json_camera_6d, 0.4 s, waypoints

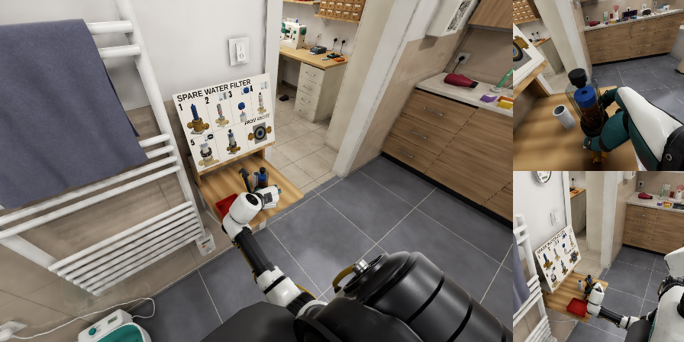R 24 81 804, -21 4 98, 96 -18 21, 65, tips 15 6 125, 24 87 126, 6 87 126, -10 40 66, -21 39 60. Base. Head -35 43. Camera 684, 1 -72 -69
{"arm": {"position": [0.024, 0.081, 0.804], "rotation": [-0.184, -0.983, 0.001, 0.960, -0.180, 0.214], "gripper": 0.065, "thumb": [0.015, 0.006, 0.125], "index": [0.024, 0.087, 0.126], "middle": [0.006, 0.087, 0.126], "ring": [-0.010, 0.040, 0.066], "little": [-0.021, 0.039, 0.060]}, "base": [0.000, 0.000, 0.000], "head": [-0.603, 0.744]}

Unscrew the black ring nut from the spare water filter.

{"arm": {"position": [0.019, 0.081, 0.806], "rotation": [0.281, -0.960, -0.008, 0.921, 0.272, -0.278], "gripper": 0.053, "thumb": [0.015, 0.012, 0.125], "index": [0.023, 0.080, 0.126], "middle": [0.006, 0.081, 0.126], "ring": [-0.010, 0.040, 0.066], "little": [-0.021, 0.039, 0.059]}, "base": [0.000, 0.000, 0.000], "head": [-0.602, 0.744]}
